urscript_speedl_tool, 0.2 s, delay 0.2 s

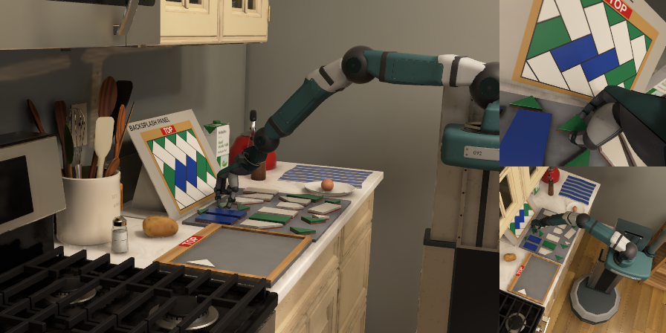R -61 516 1972, -15 98 -14, -68 0 74, 16, tips 15 24 124, 16 67 125, 7 44 71. Base. Camera 540, 1 20 98, 100 -3 0

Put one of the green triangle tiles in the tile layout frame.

speedl(in_tool([0.013, 0.000, -0.062, 0.00, 0.00, 0.00]), a=5)
rq_move(252)
set_thumb([0.000, 0.000, 0.000])
set_index([0.000, 0.000, 0.000])
set_middle([0.000, 0.000, -0.009])
set_base([0.000, 0.000, 0.00])
